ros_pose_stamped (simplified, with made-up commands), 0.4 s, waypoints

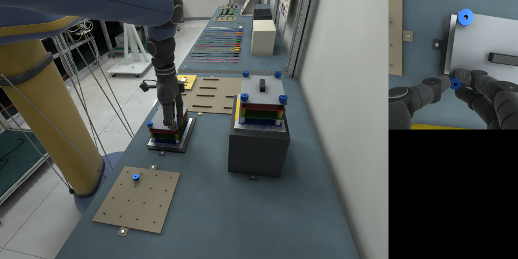R 528 -439 105, 0 1 -100, 23 97 1, 6, tips 0 -15 176, 15 12 177, -15 14 178. Base. Camera 570 -1029 538, 3 78 -62, 99 -10 -7
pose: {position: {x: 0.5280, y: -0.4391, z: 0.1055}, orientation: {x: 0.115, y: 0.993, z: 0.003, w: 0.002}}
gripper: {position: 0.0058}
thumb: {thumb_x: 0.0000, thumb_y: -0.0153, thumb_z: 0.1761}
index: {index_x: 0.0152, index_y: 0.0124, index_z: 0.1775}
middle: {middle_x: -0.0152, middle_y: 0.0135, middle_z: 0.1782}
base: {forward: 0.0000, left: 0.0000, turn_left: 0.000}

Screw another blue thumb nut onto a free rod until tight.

pose: {position: {x: 0.5269, y: -0.4371, z: 0.1060}, orientation: {x: 0.480, y: 0.877, z: 0.002, w: 0.002}}
gripper: {position: 0.0000}
thumb: {thumb_x: 0.0000, thumb_y: -0.0080, thumb_z: 0.1732}
index: {index_x: 0.0152, index_y: 0.0082, index_z: 0.1759}
middle: {middle_x: -0.0152, middle_y: 0.0076, middle_z: 0.1761}
